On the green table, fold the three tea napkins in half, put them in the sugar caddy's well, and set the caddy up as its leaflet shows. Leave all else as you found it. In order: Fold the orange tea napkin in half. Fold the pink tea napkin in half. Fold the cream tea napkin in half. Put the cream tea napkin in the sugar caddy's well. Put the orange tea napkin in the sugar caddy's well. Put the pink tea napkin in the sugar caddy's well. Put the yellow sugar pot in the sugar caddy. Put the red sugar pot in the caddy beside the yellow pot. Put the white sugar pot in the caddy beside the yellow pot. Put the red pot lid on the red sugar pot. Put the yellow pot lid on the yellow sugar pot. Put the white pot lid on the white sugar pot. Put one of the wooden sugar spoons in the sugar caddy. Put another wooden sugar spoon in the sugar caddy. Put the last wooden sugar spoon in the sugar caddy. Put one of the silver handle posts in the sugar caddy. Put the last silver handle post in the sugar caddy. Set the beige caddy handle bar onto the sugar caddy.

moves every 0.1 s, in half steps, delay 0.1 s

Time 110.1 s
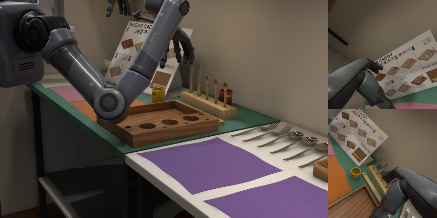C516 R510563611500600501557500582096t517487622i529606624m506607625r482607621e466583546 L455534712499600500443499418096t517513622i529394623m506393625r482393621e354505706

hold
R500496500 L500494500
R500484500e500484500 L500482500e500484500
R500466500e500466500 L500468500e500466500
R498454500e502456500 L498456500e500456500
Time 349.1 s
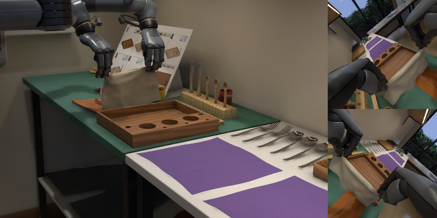C516 R454572607503600504572500431000t514545622i524550625m506549625r487548621e432519533 L489574632494600500459498591000t516461625i524447625m506448626r487453621e402523691

R519512475504508503500e501470482 L525510466506508501500
R519514475502508502500e499470482 L525512466504506501500
R519514473504506503500e499468482 L525514466504504501500
R519518473504504503500e500478478 L522518467504504501500
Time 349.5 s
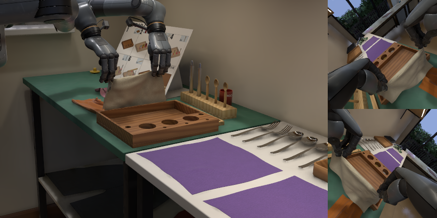C516 R458575602502600506568503427000t514545622i524550625m506549625r487548621e432513529 L495577625493600504464494593000t516461625i524447625m506448626r487453621e411527685

R522520471504502503500e502492478 L524518470504502501500
R522524469503502505500e503504472 L522522469504502501500
R522524469503500505500 L522524469506500501500
R522524469504500503500 L524524470
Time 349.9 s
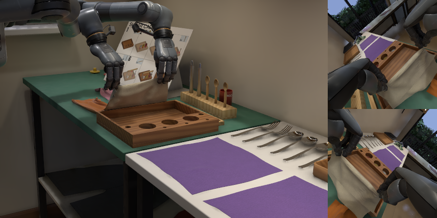C516 R463579596499600509566507426000t514545622i524550625m506549625r487548621e432510524 L500581618492599507466491594000t516461625i524447625m506448626r487453621e418530679

R520524471504500503500 L522526469504500501500
R520524471504500503500 L522524471504500501500
R520526471504500503500 L520526471504500501500
R520528471504500503500 L520526471504500501500
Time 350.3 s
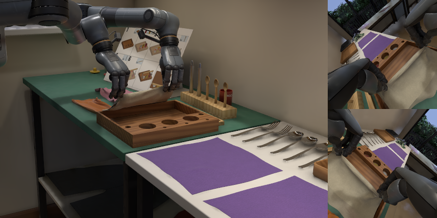C516 R468585590497599512567511426000t514545622i524550625m506549625r487548621e433513517 L504587612490599510466487593000t516461625i524447625m506448626r487453621e424533672

R519528473504500503500 L520526471504500501500
R517528473504500503500e500522478 L517528473506500501500
R515528472502502502500e499522473 L517528475
R515526476504500503500 L516526477504500501500
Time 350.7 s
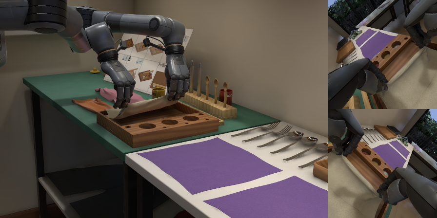C516 R472591584495599514566514426000t514545622i524550625m506549625r487548621e433517512 L508593606489598514466483593000t516461625i524447625m506448626r487453621e429536664

R511518482 L511520482
R506512489 L506510487
R501506496 L503504494
hold
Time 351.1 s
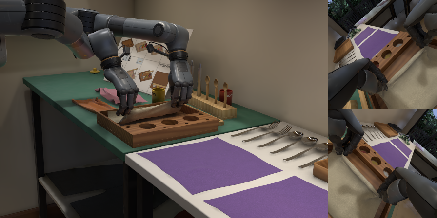C516 R474595580494599515566515427000t514545622i524550625m506549625r487548621e432519508 L511597602489598515466482592000t516461625i524447625m506448626r487453621e432537659

R500498500500502502500
hold
R500500500500500500500
hold
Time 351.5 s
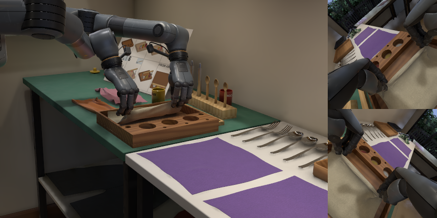C516 R474595580493599515566516426000t514545622i524550625m506549625r487548621e432520508 L511597602489598515466482592000t516461625i524447625m506448626r487453621e432538658

hold
hold
R500502498 L500502498
R501504496 L501504496
R501506494 L503506494502500500500
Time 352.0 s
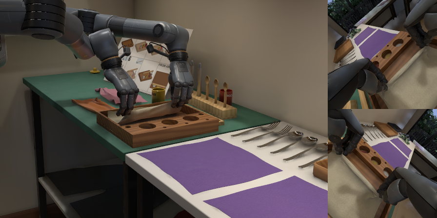C516 R474595580494599515566516426000t514545622i524550625m506549625r487548621e432520508 L511597602489598515466482592000t516461625i524447625m506448626r487453621e432538658

R503506492 L503506492
R504508491 L503506492
R504508491 L505508493
R503508492 L505508493
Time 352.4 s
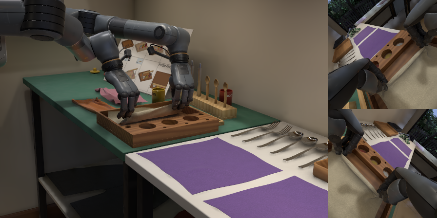C516 R475597578494599515566516426000t514545622i524550625m506549625r487548621e432520507 L512599601489598516466481592000t516461625i524447625m506448626r487453621e433538656

R503506494 L503506492
R503506494 L503506494
R503508494 L503508492
R503510494 L503508492
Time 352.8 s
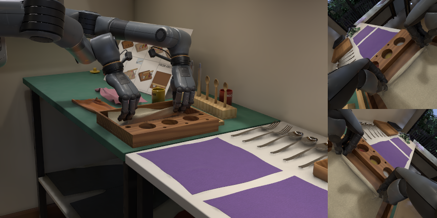C516 R476598577494599515566516426000t514545622i524550625m506549625r487548621e432521506 L513600599489598516466481592000t516461625i524447625m506448626r487453621e434539654

R503510492 L503508494
R503508492 L503510496
R503508494 L503510496
R501510496 L503510494
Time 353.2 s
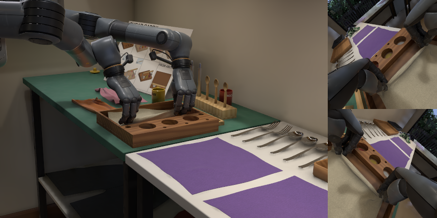C516 R477600576494599515566516426000t514545622i524550625m506549625r487548621e432522505 L513603598489598516466481592000t516461625i524447625m506448626r487453621e434540653

R501510496 L503510494
R500508498 L503508496
R500506498
hold
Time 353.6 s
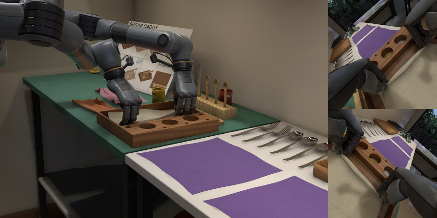C516 R477602575494599515566516426000t514545622i524550625m506549625r487548621e432523505 L514605597489598516466481592000t516461625i524447625m506448626r487453621e435541651

L500500500
hold
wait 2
R500500502t507532482 Lt507458477m500516491
Rt506524488i499484492m500493495r500502500 L498498502t505468484i499517492m500511494r500497500
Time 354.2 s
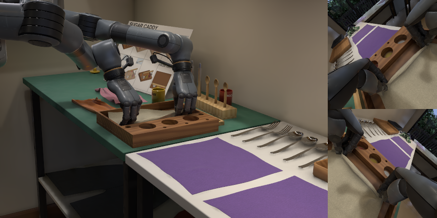C516 R477602575494599515566515426000t514545622i524550625m506548625r487548621e432523505 L514605597489598516466481592000t516461625i524447625m506448626r487453621e435541651

R499500504t504509497i500496498m500499498r500504500 L497498504498502500500t502484494i499508497m500505497r500496500
R497500504498500500500t502491502i501507500m500509501r499508500 L497498506t501502498i500496499m500494498r499489501
R497500506t502494502i500504500m500504500r500505500 L497498506498500500500t501499499i500500499m500499498r500496500
R497498506t503487502i501508499m500510500r499508500 L497498506t501504499i501495499m500494498r499493500
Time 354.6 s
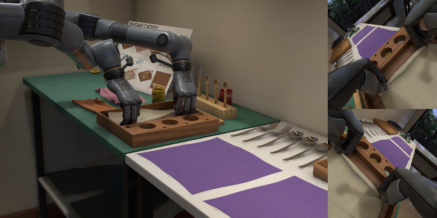C516 R477602576494599514566515426000t515542622i524555625m506553625r487554621e432523506 L513604598489598515467482593000t516461623i524445625m506446625r487445621e434541652

R499494504t502494501i500503499m500505499r500503500 L497496504498500500500m500496500r500498500
R499484504496500497500t500492500i501507499m500509499r499507500 L497484504496500499500t500509500i501491500m500492500r499492500
R497472504495500495500t500498500i500502500m500502500r500503500 L497472504494500499500t500504501i500496501m500497501r500497500
R495462507495498495500t499494500i501506501m500506501r499508500 L495460507492498497500t500507501i501493501m500493501r499492500e493482527
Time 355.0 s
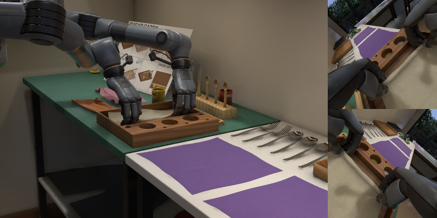C516 R477600576495599513566513426012t517533624i525561624m506562624r486560621e432523507 L513602598490599513467485593012t517467623i525439624m506439624r486440621e433541654

R495456507493496493500t500497500i500503501m500502501r500504500 L492454511491498496500t500503500i500498500m500497500r500497500
R492454511493496493500t500494500i501506500m500506500r499506500 L487454518492496497500t500506500i501495500m500494500r499494500
R489458514493494495500t500498500i500501500m500501500r500501500e500470512 L484460523492494499500t500501500i500499500m500499500r500499500
R489460516495492495500t500496500i500504500m500504500r500504500 L483460527492492499500t500504500i500496500m500496500r500496500
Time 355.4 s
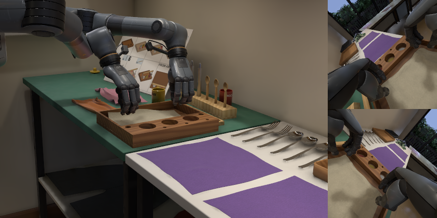C516 R475591578500600508568506427022t517528624i525566625m506566625r486566621e432518508 L511593601492599507464491593022t517472624i525434625m506434625r486434621e431537661

R489460516495492495500t500498500i500502500m500502500r500502500 L481460527492492497500t500502500i500498500m500498500r500498500
R489462514495492495500t500497500i500503500m500503500r500503500 L482462523492492497500t500504500i500497500m500497500r500497500
R490466512495492495500 L484466521492494499500t500502500
R492476509t500498500 L487476516496496499500t500502500
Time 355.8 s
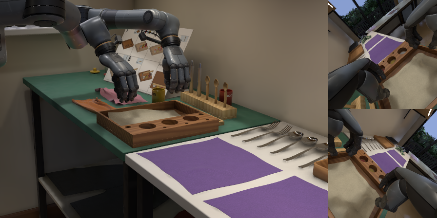C516 R473582582503600504573501432027t517525624i526569625m506569625r485569621e432513511 L507584607494600500458497591028t517475624i526431625m506431625r485431621e425535671

R497484506498498498500 L492484511498496500500i500499500r500499500
R498494502
hold
R500500500
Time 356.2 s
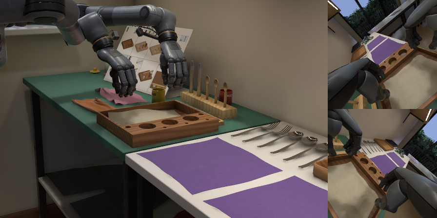C516 R472579583505600503574499433029t517524624i526570625m506570625r485570621e432511511 L506581608495600498456499590030t517476624i526430625m506430625r485430621e422534674

hold
R500500500500498500500
R500500500500494502500
R500502500500490502500
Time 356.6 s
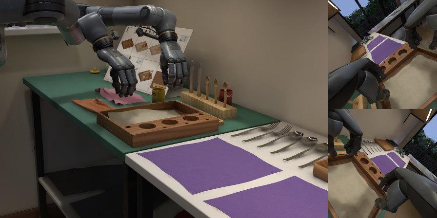C516 R472579583504600503575499434029t517524624i526570625m506570625r485570621e432511511 L506581608495600498457499590030t517476624i526430625m506430625r485430621e422534674

R502504502500482502500
R502506502499474504500
R504506503499470504500
R503506505499468506500e497492485
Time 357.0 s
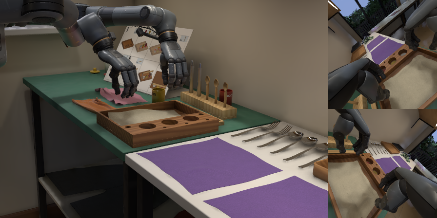C516 R472580583502600503584500446029t517524624i526570625m506570625r485570621e432511509 L506581608495600498457499590030t517476624i526430625m506430625r485430621e422534674

R503506505499466506500
R503506505499466504500
R501508504501466504500
R501508504501468506500
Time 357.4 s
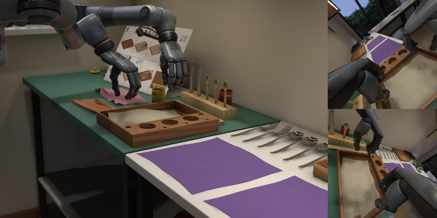C516 R473582584498600501595503469029t517524624i526570625m506570625r485570621e431510505 L506581608495600498457499590030t517476624i526430625m506430625r485430621e422534674

R503506505499468506500
R505506505499466504500
R503506505501466504500
R501508504501466506500e495498483
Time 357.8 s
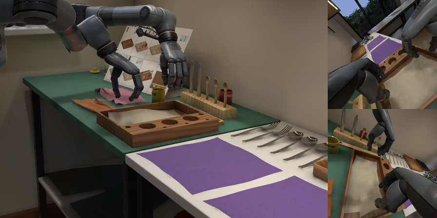C516 R474583585494600500600506494029t517524624i526570625m506570625r485570621e430510501 L506581608495600498457499590030t517476624i526430625m506430625r485430621e422534674

R503508505499466506500e496494489
R503506505499468506500
R503506505499468504500
R503506505501466504500
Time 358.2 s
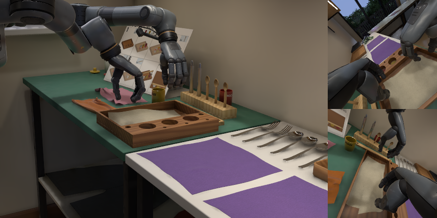C516 R474585586490599497598510519029t517524624i526570625m506570625r485570621e429510498 L506581608495600499457499590030t517476624i526430625m506430625r485430621e422534674

R503510505501468506500
R503516505499470506500
R502530502499472504500
R502544500499476504500
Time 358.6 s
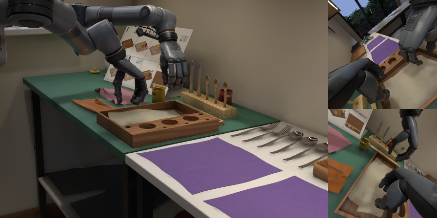C516 R475588587488599494590513542029t517524624i526570625m506570625r485570621e429511496 L506581608495600499457499590030t517476624i526430625m506430625r485430621e422534674

R502552498499480504500e505522507
R502552498499482504500
R502540498497488504500
R500526500498492502500
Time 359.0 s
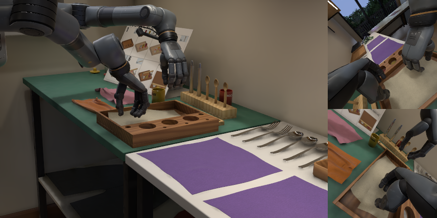C516 R476599587486599491582517555029t517524624i526570625m506570625r485570621e430516497 L506581608495600499457499590030t517476624i526430625m506430625r485430621e422533674

R500510500500496500500
hold
hold
hold
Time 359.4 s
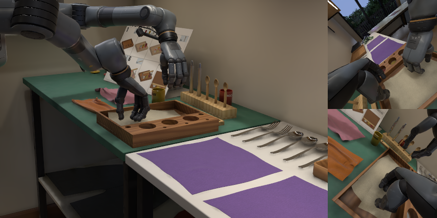C516 R476601587486599490581517557029t517524624i526570625m506570625r485570621e430518498 L506581608495600499457499590030t517476624i526430625m506430625r485430621e422534674

R500500500
R500502500
hold
R498504500
R498506500
R500508500
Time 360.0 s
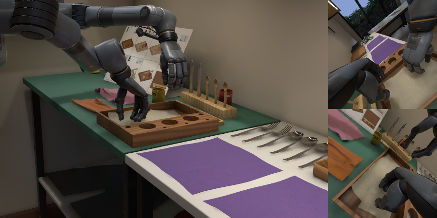C516 R476601587486599490581517557029t517524624i526570625m506570625r485570621e430518498 L506581608495600499457499590030t517476624i526430625m506430625r485430621e422534674

R500508500
R500508500
R500508500
R498500500i500501500
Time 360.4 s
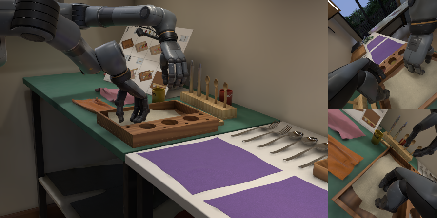C516 R476603587486599490581517557029t517524624i526569625m506570625r485570621e430519498 L506581608495600499457499590030t517476624i526430625m506430625r485430621e422534674

R498498500
hold
hold
hold
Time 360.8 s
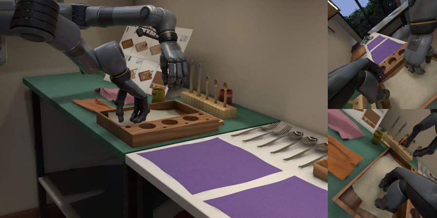C516 R476603587486599490581517557029t517524624i526569625m506570625r485570621e430519498 L506582608495600499457499590030t517476624i526430625m506430625r485430621e422534674

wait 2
R500502500
hold
R500502500
R500504500
R497502506500502500500
R496502509500504500500
R496502511500504500500i500502501
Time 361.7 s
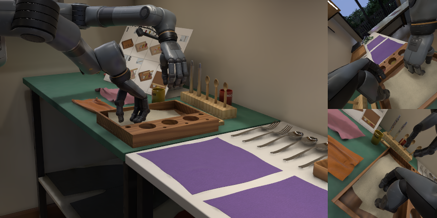C516 R476603587486599490581517556029t517524624i526569624m506569625r485570621e430520499 L506581608495600499457499590030t517476624i526430625m506430625r485430621e422534674

R496502511500504500500
R496502511m500501500
R496504511500502500500
R496504511500504500500i500503500
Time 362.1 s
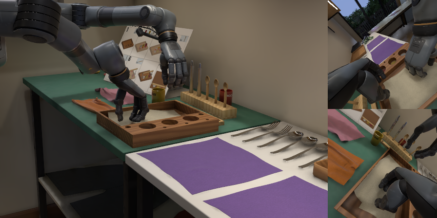C516 R475603590486599491583516554029t517524624i525569625m506570625r485570621e431520500 L506581608495600499457499590030t517476624i526430625m506430625r485430621e422534674

R494502509
Ri500504500
hold
hold
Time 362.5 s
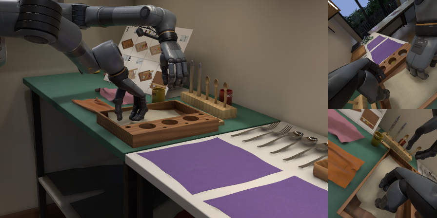C516 R474603591486599491584516552030t517524624i526570624m506570625r485570621e431521501 L506581608495600499457499590030t517476624i526430625m506430625r485430621e422534674

R500502502
R497502506i500502501
R496502509
R496502511
R494504511
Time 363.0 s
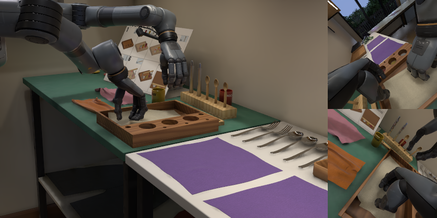C516 R474603593486599491584516552030t517523624i526570625m506570625r485570621e431521502 L506581608495600499457499590030t517476624i526430625m506430625r485430621e422534674

R494502511
R494502511
R496502511
R496502511
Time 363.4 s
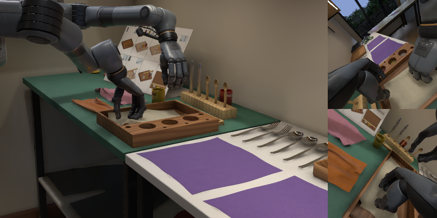C516 R473603595486599491584516552030t517523624i526570625m506570625r485570621e432521504 L506581608495600499457499590030t517476624i526430625m506430625r485430621e422534674

R494502511
R494502509
hold
hold
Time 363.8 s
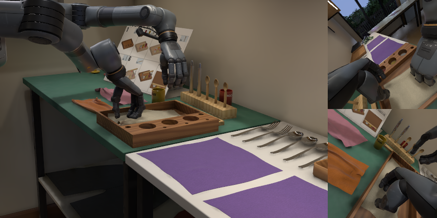C516 R472603597486599491584516552030t517523624i526570625m506570625r485570621e432522505 L506581608495600499457499590030t517476624i526430625m506430625r485430621e422534674

hold
R500494500 L500500502500498498500
R502484498 L499500504501494496500
R500466500i500500499 L499498508503486494500
R496454501502498498500i500498500 L500496510503480492500
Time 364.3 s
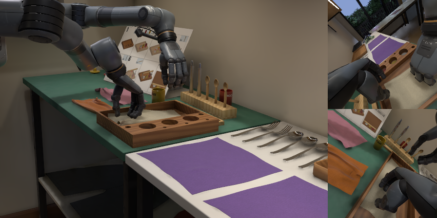C516 R472601597486599491584517552031t517523624i526572625m506570625r485570621e432521505 L506582609497600499453499589030t517476624i526430625m506430625r485430621e421533675

R486454510503494496500i500498500 L498498512503476494500
R478460518505490493500 L498500512500472498500
R473466524506490491500 L498500512500470500500
R471468525505490493500e498482498 L497500514500470500500
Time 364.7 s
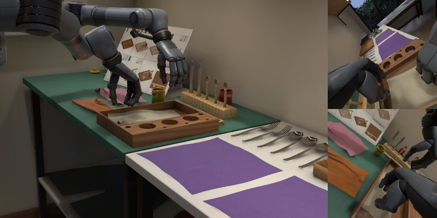C516 R469591600490599494581512557030t517523624i526570625m506570625r485570621e431517503 L506581612499600500437499578030t517476624i526430625m506430625r485430621e418532679

R469472527507488493500e498484498 L498500512500470500500
R467478526507488493500 L498500512500470500500
R467488524505490495500 L496502509500470500500
R465496524505492495500 L498500512500470500500
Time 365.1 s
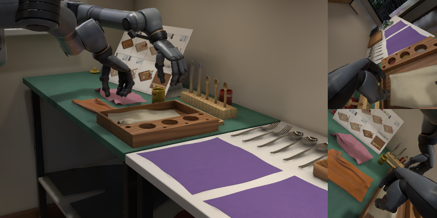C516 R462586605496600497577505564030t517523624i526570625m506570625r485570621e431514503 L505581614499600500421499562030t517476624i526430625m506430625r485430621e415531682

R465500524505492495500 L498500512500472500500
R468500521505492495500 L498500510500474500500
R477500514503494496500 L499502506500480500500
R484500509502496498500 L499502504500488500500
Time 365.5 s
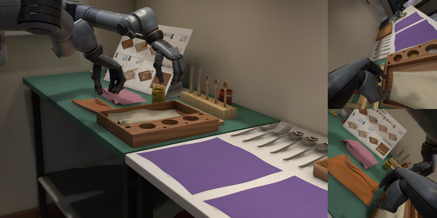C516 R455586610500600500573499568030t517523624i526570625m506570625r485570621e432516504 L505581616499600500410499544030t517476624i526430625m506430625r485430621e413531684

R493500505
hold
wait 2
R500500498 B500500501
L500498502 B500500502
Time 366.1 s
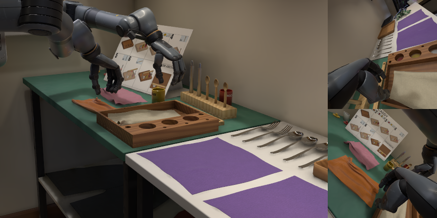C516 R454586611501600501572499569030t517523624i526570625m506570625r485570621e432517504 L505581617499600500409499541030t517476624i526430625m506430625r485430621e412532684

R501500496500502500500 L499500506500498500500 B500500504
R501500496 L497500508 B500500506
R501500496 L496500509500498500500 B500500508
R501500494500502500500 L496498509 B500500510
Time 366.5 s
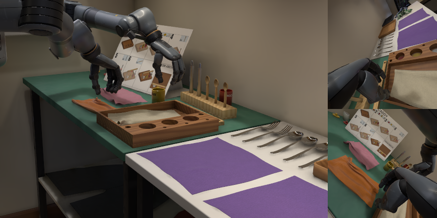C516 R454586611501600501572499569030t517523624i526570625m506570625r485570621e432517505 L504582619499600500408499540030t517476624i526430625m506430625r485430621e411531685

R502500490 L496500509500498500500 B500500511
R504500487500504500500 L499500508 B500500512
R505498483500504500500 L499500506 B500500513
R506498481500504500500 L499500506 B500500515
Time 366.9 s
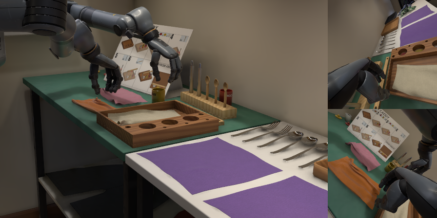C516 R453586613501600501571499570030t517523624i526570625m506570625r485570621e434517506 L502581626499600500407499535030t517476624i526430625m506430625r485430621e406531688

R508500481500506500500 L497500506500498500500 B500500516
R508500479500506500500e496492487 L497498508 B500500517
R506500477500506500500 L497500506 B500500518
R509498475500506500500 L497500506 B500500519
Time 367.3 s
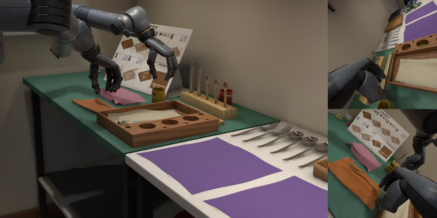C516 R453586614501600501571499571030t517523624i526570625m506570625r485570621e437517507 L499581635499600500405499530030t517476624i526430625m506430625r485430621e400530691

R509500473500506500500 L497500506 B500500520
R509500471500508500500 L499498504500498500500 B500500521
R510500469500508500500 L497500504 B500500522
R510500469500508500500 L497500504 B500500522
